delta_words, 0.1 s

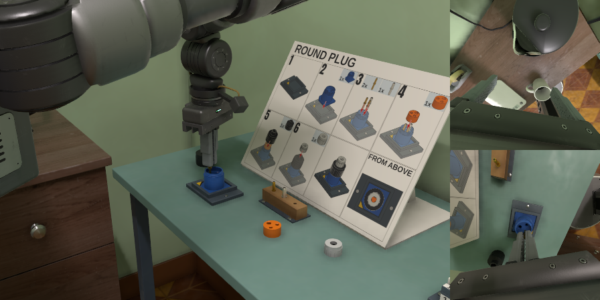R -40 430 978, 0 100 0, -52 0 -85, 4. L -650 226 1140, 0 100 0, 91 0 -42, 110. Base. Camera 502, -1 39 92, 100 2 0

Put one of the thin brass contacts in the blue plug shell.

R down 6 tipaway 0 close 4 L right 0 B500500500
